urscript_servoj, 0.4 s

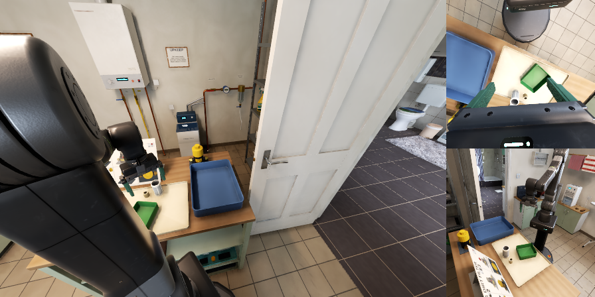R joints 5 10 103 0 68 -5, 389 -97 325, 0 0 -100, 0 100 0, 110. Torso joints 540. Base. Camera -102 -59 779, 61 -54 -58, -66 -75 0
servoj([0.0934, 0.1659, 1.7976, -0.0001, 1.1786, -0.0933])
rq_move(0)
set_torso([0.540])
set_base([0.000, 0.000, 0.0000])

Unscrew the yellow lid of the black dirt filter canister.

servoj([0.0897, 0.1632, 1.7989, -0.0009, 1.1796, -0.0893])
set_base([-0.003, -0.081, -0.1733])
